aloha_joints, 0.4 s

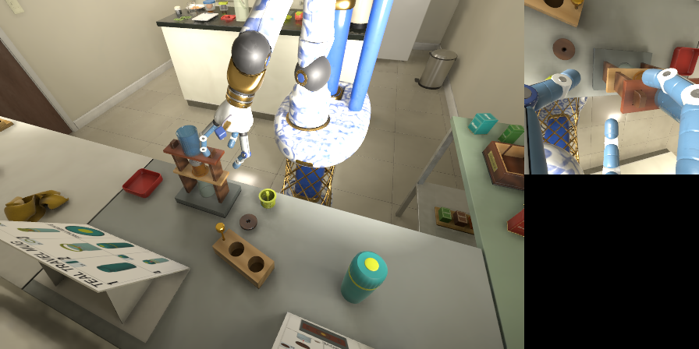R joints -62 2 -74 128 -22 38 117, 417 -135 274, 19 -30 -93, -41 -89 20, 75, tips 0 -46 147, 40 23 147, -39 22 146. Torso joints 587. Base. Camera 799 148 679, -62 -29 -73, -37 93 -5
[-1.091, 0.032, -1.296, 2.241, -0.379, 0.665, 2.046, 0.53, 0.000, -0.046, 0.147, 0.040, 0.023, 0.147, -0.039, 0.022, 0.146, 0.587, 0.000, 0.000, 0.000]

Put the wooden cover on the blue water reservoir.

[-0.893, 0.346, -1.044, 2.425, -0.084, 0.184, 1.897, 0.53, 0.000, -0.046, 0.147, 0.039, 0.022, 0.147, -0.040, 0.023, 0.146, 0.587, 0.000, 0.000, 0.000]
